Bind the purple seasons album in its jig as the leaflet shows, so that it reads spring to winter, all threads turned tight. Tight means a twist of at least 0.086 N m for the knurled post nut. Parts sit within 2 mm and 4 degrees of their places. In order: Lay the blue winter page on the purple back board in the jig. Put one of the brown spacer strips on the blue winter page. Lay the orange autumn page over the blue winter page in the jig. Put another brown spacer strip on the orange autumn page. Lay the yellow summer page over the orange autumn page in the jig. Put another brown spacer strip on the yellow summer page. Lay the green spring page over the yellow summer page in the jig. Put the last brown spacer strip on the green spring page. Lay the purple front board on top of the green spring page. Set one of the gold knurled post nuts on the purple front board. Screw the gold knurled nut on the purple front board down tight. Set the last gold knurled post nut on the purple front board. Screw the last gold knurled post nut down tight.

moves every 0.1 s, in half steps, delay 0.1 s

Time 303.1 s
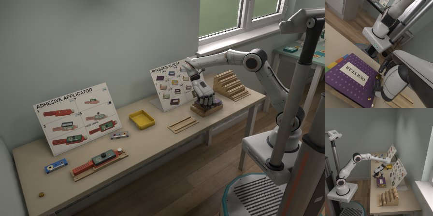C533 R561717584499600500574501433014t525542654i525591657m509562605r486557594l470556585e613623544

R504498499502416499500t500505500i500495500
R504498499502420499500i500495500
R502498499500444498500i500495500
R502498499500478498500t500497500i501495500
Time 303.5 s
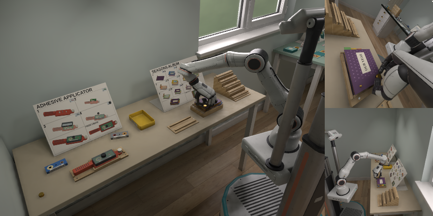C533 R561717584499600499598501482007t525546655i525586657m509562605r486557594l470556585e613620537

Ri501495500
Rt500499500i500499499
Rt500504499i500497498m500500498r500500498l501500498
Rt500505499m500500496r500500496l501501497
Rt500505499i501496499m500500496r500500496l501500496
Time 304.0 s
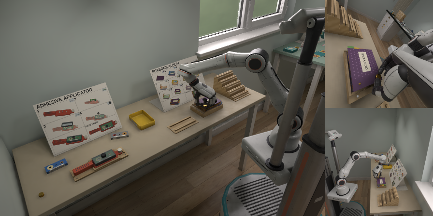C533 R561717584499600499599500484007t525545654i525583656m509562604r486557593l470556583e613620537

R502498499500502500500m500500496r500501496l500501497
Rm500500497
R502500499500510500500t500505499i500495498m500500497r500501497l500501498
R500500498500524500500t500506498i500494497m500500497
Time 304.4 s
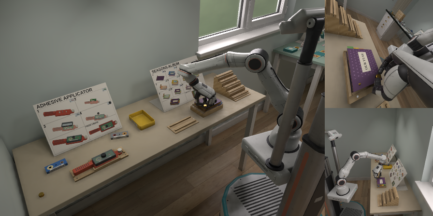C533 R561717584500600500598500482006t525546655i526583657m509562599r486558588l470557580e613620537

R500500500500532500500i501494497m500500497r499501497l500500498
R500500498500532500500t501507497i501493497m500501497r499501497l500500498
R500500498500534500500
R500500498500536500500t503508497i501492496m500501498r500501498l501501498
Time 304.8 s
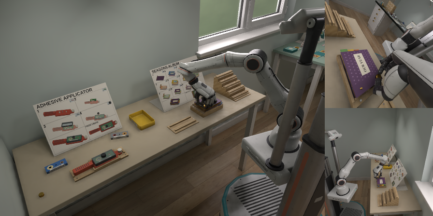C533 R561717584500600500592500460006t523546655i526583657m509563595r486559585l469557577e612622541

R500500498500534500500
R502500499500534502500t504510496i502491496m500500497r500501497l501501498
R502500500500524502500
Rt504511496i501490496m500500497r500501497l500501498
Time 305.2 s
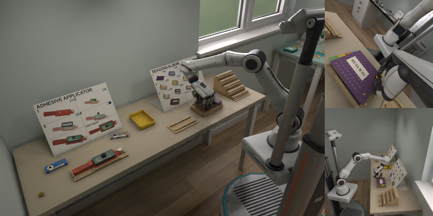C533 R561717584500600500579500438006t522546655i526583656m509563593r486559583l469558575e613623544

hold
hold
R502498499t505512495m500501498r499501499l500500499
hold
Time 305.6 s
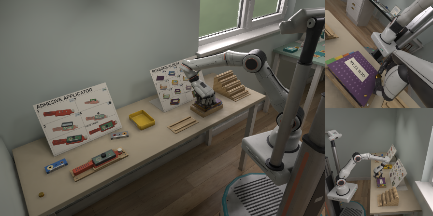C533 R561717584500600500578500437006t522546655i526583656m509563590r486560580l469559573e613623544

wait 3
Rt503506498i501495498
Rt499500500i500499500
Rt500499500i500501500
Rt500498500i500502500
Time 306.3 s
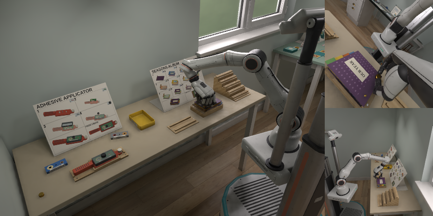C533 R561717584500600500578500437007t522545655i526583657m509564589r485561580l468559573e613623544

Rt501497500i500503500
Rt500497500i499503500
Rt501496500i499506500m500498506r501499502l500498503
Rt501499500m500497510r501495505l500498504
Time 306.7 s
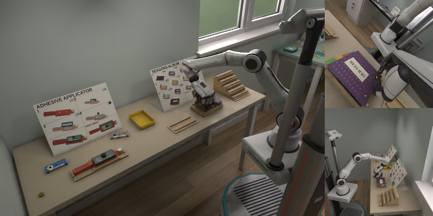C533 R561717584500600500578500437012t522542655i525586657m509564589r485561580l468559573e613623544

Rt502500500m500497511r501497509l501497508
Rm499500509r500499506l501500505
Ri500501500m499501506r500499505l501500504
Rt500501500m500500503r500500503l501500502
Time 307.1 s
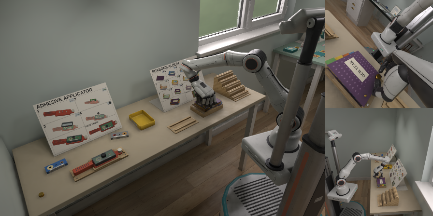C533 R561717584500600500578500437013t524541655i525591657m509561602r486557589l469557580e613623544

Rm500500502r500500503l500500502
Rr500500503l500500502
Rm500501501r499500503l500500502
R502492500t500497500i499503500
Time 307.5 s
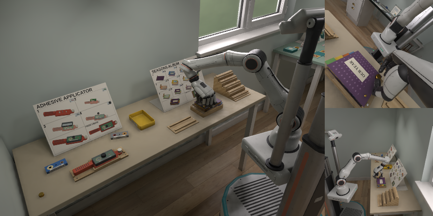C533 R561717584500600500578500437013t524542655i525591657m509561605r486556593l469557583e613623544

R500482498l501499501
R499474496500496500500
R498472491500488500500
R495474486500478500500
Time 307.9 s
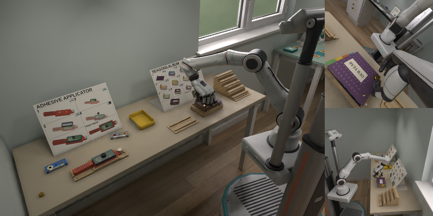C533 R560713583500600500579500439018t524539655i524594657m509562605r486556594l470556584e613622542

R491480479500470500500
R488484474500466500500
R489486477500464498500
R489486477500462498500
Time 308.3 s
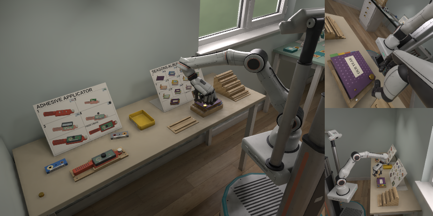C533 R558709579499600500591501459018t524539655i524594657m509562605r486556594l470556584e613620537

R488486474500462500500
R490486475500462500500
R489484477500464500500
R489484477502464500500
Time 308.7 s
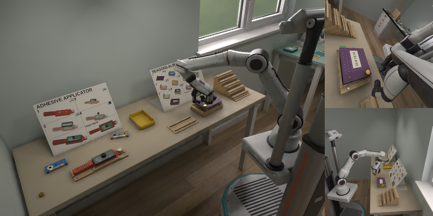C533 R555706574500600499599500487018t524539655i524594657m509562605r486556594l470556584e613618531

R490486475502462500500
R490486475500462500500
R489486477500464500500
R489484477502464500500
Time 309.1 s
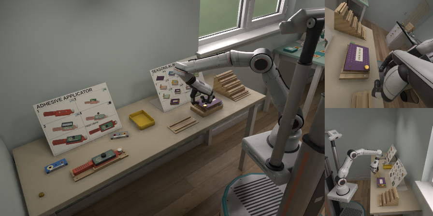C533 R552703569500600499599500516018t524539655i524594657m509562605r486556594l470556584e616615525

R490486475500464500500
R487484476500462500500
R489486479500462500500
R489484477500464500500
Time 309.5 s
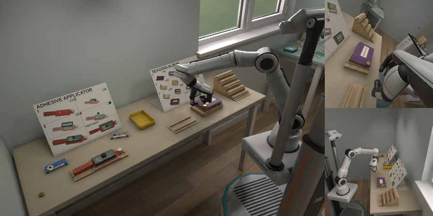C533 R549701564500600499590500544018t524539655i524594657m509562605r486556594l470556584e620612520

R489486477502464500500
R489486477501462502500
R489486477500462502500
R491488479500464500500
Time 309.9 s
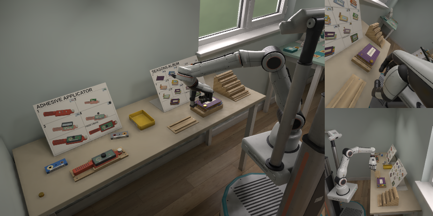C533 R546698559500600500574500568018t524539655i524594657m509562605r486556594l470556584e625609516

R492492482500464500500
R492496484500464502500
R494496484500462502500
R494498484500462502500
